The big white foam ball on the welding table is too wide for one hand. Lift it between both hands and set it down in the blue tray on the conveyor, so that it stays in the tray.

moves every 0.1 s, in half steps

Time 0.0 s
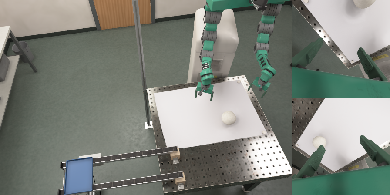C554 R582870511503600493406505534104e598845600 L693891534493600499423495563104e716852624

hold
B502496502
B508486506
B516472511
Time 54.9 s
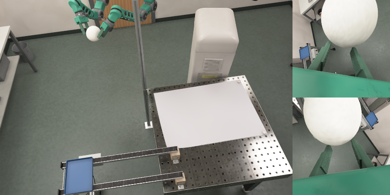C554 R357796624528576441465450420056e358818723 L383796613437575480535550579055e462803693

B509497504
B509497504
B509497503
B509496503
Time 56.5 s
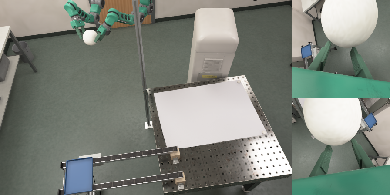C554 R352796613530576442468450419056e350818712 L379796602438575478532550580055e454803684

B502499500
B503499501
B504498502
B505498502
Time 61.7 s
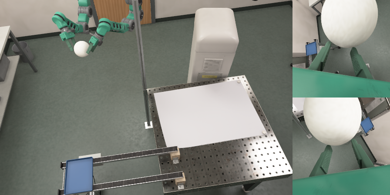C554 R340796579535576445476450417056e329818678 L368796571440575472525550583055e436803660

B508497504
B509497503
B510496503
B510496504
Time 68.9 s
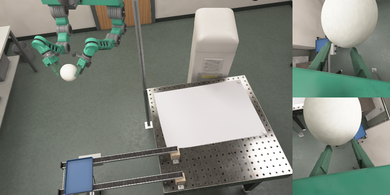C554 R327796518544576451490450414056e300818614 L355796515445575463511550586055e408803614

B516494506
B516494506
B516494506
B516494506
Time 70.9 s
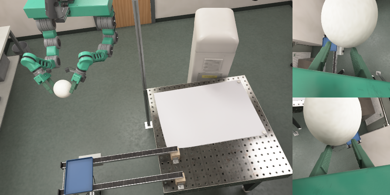C554 R324796481548576456498450413056e288818574 L353796481449575458503550586055e396803585

B515494506
B515494506
B515494506
B514494506
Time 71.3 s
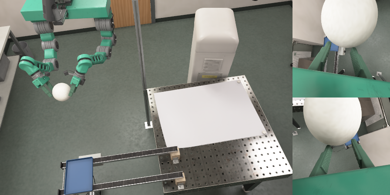C554 R324796475549576457500450413056e286818567 L353796474450575457501550587055e394803579

B514494506
B514495505
B514495505
B513495505
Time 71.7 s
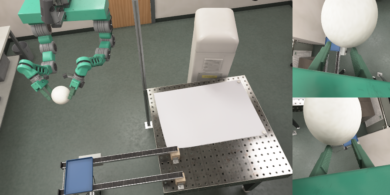C554 R324796468550576457501450413056e285818560 L353796469451575456500550587055e392803574

B512495505
B512495505
B512495505
B512495505
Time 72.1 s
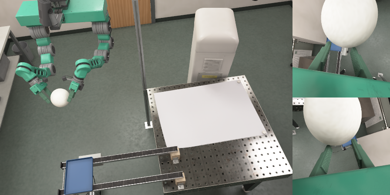C554 R324796463550576458502450413056e283818553 L353796464451575455498550586055e390803569

B511496504
B511496504
B510496504
B510496504
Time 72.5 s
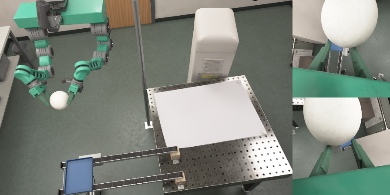C554 R324796458551576459503450413056e282818548 L353796459452575455497550586055e389803565

B509496503
B509497503
B508497503
B508497503
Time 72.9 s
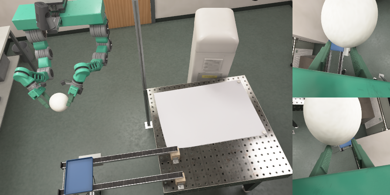C554 R324796454551576459504450413056e282818543 L353796455453575454496550586055e388803562

B507497503
B507497503
B506498503
B506498502
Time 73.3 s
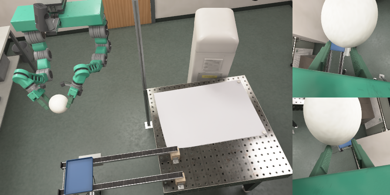C554 R325796451552576460505450413056e281818540 L353796453453575454496550586055e387803559

B505498502
B504498502
B504498501
B503499501
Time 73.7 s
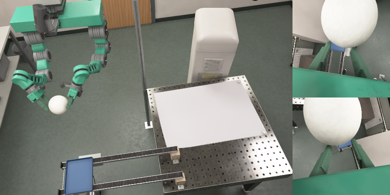C554 R324796449552576460505450413056e281818538 L353796451453575454495550586055e387803557

B503499501
hold
B502499501
hold
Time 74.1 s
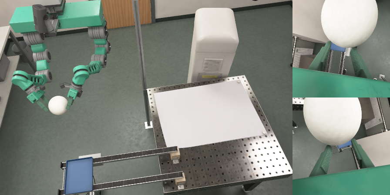C554 R325796448552576460506450413056e280818536 L353796450453575454495550586055e387803557

hold
hold
hold
hold
R504504501
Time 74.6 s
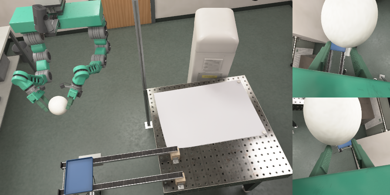C554 R325796448552576460506450413056e280818536 L353796450453575454495550586055e387803556

R504508501e500510502 L496508501e498510500
R504518501e500518502 L494518501e498518500
R502528502e500530500 L494530499e498530500
R502536502e500538500 L494538499e498538500
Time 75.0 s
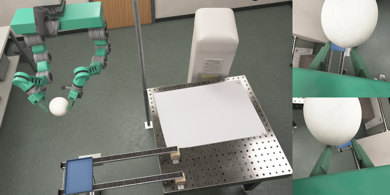C554 R325800448552576460506450413056e280821536 L353800450453575454495550586055e387806556

R504546501e500546502 L496544499e498544502
R504552501e499550504 L496552501e499548504
R504558501e499554506 L496558501e499552504
R504556501e499552504 L494556501e498554502
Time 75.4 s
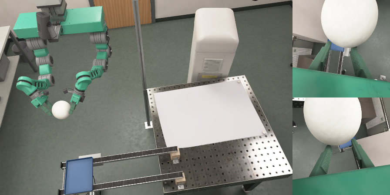C554 R325811448552576460506450413056e280830537 L353810450453575454495550586055e387815557

R504552499e498552502 L494552499e498552502
R504548499e500550500 L494548499e498550500
R502550502e500552502 L494550501e498552502
R502550502e500550502 L494550501e498552502
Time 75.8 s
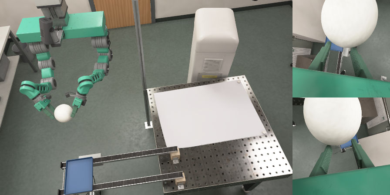C554 R325821448552576460506450413056e280840537 L353820450453575454495550586055e387825557

R504548501e500548500 L494548501e498550500
R504546501e500548500 L496546499e500548500
R504548501e500548500 L496548499e498548502
R504546501e500548500 L494548501e498548502
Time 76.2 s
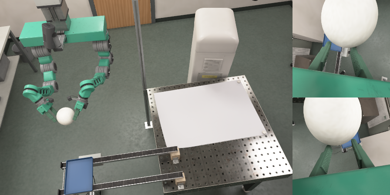C554 R325830448552576460506450413056e280850537 L353830450453575454495550586055e387835557

R504548501e500548500 L494548501e498548502
R504548501e500548502 L494548499e498550500
R504548501e498548502 L494550499e498550502
R504544501e500546500 L494544501e498546500
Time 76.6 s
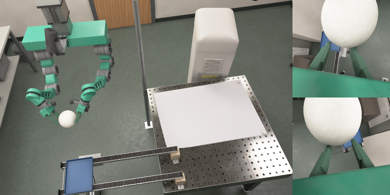C554 R325840448552576460506450413056e280859537 L353839450453575454495550586055e387844557

R504544501e500546500 L494544501e498546500
R504544501e500546500 L494544501e498546500
R504548501e500548502 L494548499e498548502
R504544501e500546500 L494546499e498546500
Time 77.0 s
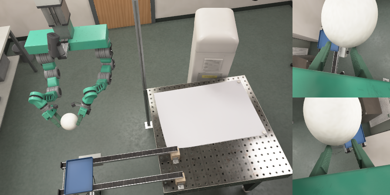C554 R325849448552576460506450413056e280868537 L353848450453575454495550586055e387853557

R504544501e500546500 L494546499e498546500
R504544501e500546500 L494546501e498548502
R504546501e500548502 L494546501e498548502
R504546501e500546502 L494546501e498548500
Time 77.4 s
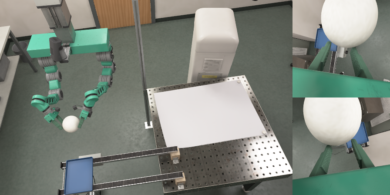C554 R325856448552576460506451413056e280877537 L353856450453575453495550586055e387862557

R504542501e500544500 L494542499e500544500
R504532501e501538496 L494534499e500538498
R504522501e501530496 L494524499e500530498
R504512499 L494512501
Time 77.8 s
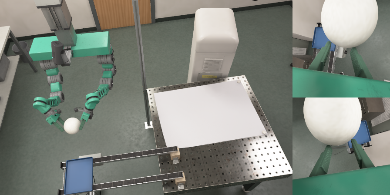C554 R325863448552576460506451413056e280885536 L353863450453575454495550586055e387870556

hold
hold
hold
hold
R504502499 L495502495
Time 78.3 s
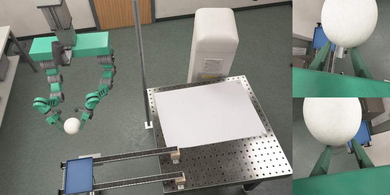C554 R325864448552576460506451413056e280885536 L353863450453575453495550586055e387870557

R507500484498500498500 L496502480498500500500
R510502461495500497500 L497502460494500501500
R515504427491498498500 L498504429490500502500
R516508404487498497500 L501506403488500501500
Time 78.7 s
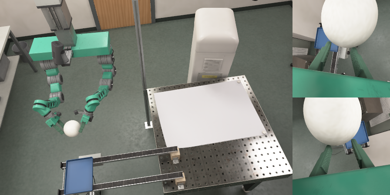C554 R325864441552575458506448415056e281883533 L354864443454574451495553585055e387869552

R517510392485500497500 L502510391486500501500
R518516389485500497500 L502516389484500502500
R519524391485500497500 L502524389484500502500
R517530392483498498500 L500528391484500500500
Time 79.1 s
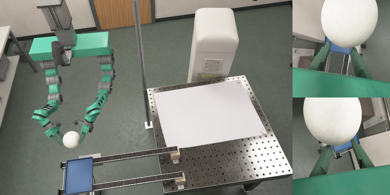C554 R327866422552571453506442419056e282877526 L356866424454570446495559581055e387864541

R515540394483498498500 L499538394484500500500
R517548400485500497500 L500548400484500500500
R517562410485500497500 L500562408484500502500
R517572418483500498500 L500570416484500502500
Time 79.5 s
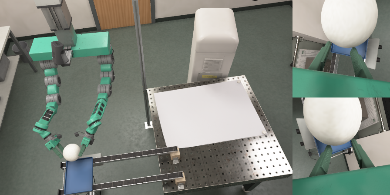C554 R330875399553565445505433426056e282871520 L358875401455565439496567574055e388861531

R515584429483498498500 L498584427484500502500
R514588442485498497500 L497586439484500500500
R512576462487500497500 L495574460486500501500
R510552481491500498500 L493548479490500500500
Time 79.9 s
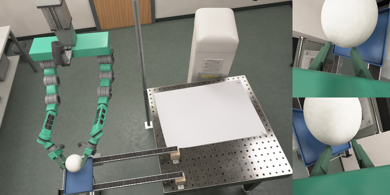C554 R331891387554559440504427432056e282869517 L359891389455559433496574567055e388861526

R509528494 L492526492
hold
hold
hold
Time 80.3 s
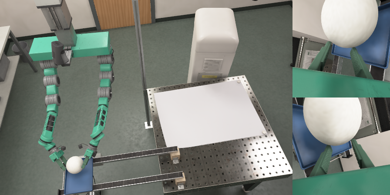C554 R331894386554558438504425434056e282869518 L359894388455558432496575566055e388862526

hold
R507516503 L490514500
R507540505 L490538500
R508560507 L488558503
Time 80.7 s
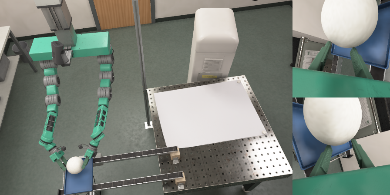C554 R331895386554557438504425434056e282870518 L359895388455558431496575566055e388863526

R508564507500498500500 L489562505
R509550504 L490548502
R509536502 L490534500
R509522502 L490520500
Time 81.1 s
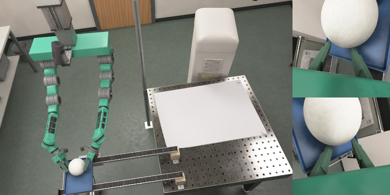C554 R331907386554558438505425434056e282872519 L359906388455558431496575566055e388866526

hold
hold
hold
R503502503500498500504 L494500501500502502504
R498500502 L500498502
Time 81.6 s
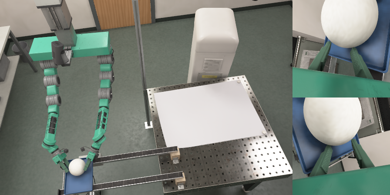C554 R331907387554558438505425434056e282872519 L359907389455558432496575566055e388866526

R491492504 L507490505
R481484506500500500540 L516482509498500502540
R476474512500500500540 L521472514498500502540
R477466517500500500540 L521468520500500500540
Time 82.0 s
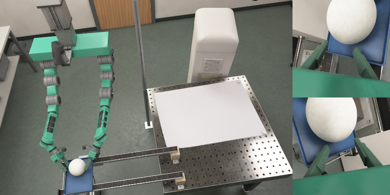C554 R327904388554558439505425434077e280874520 L362903391454557431495575565077e389867528

R477456524 L520456524
R475448528 L519448531
R473442535 L521440538
R474436541 L522438544
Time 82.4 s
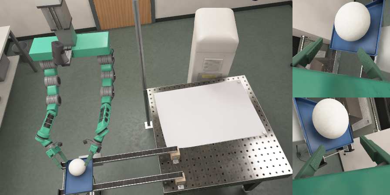C554 R322893394554557438505425434104e278879524 L366892397455557431495575565104e391870533

R473434545 L521436549
R475436544 L519438549
R479452535 L515452538
R489470523 L510470525
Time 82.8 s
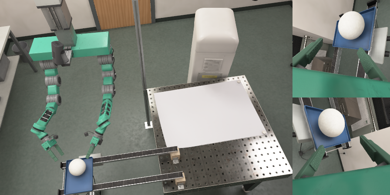C554 R318882402554557438505425434104e276883528 L370881406455557431495575565104e392872539

R494486510 L505486511
L501494504
R500500500
hold
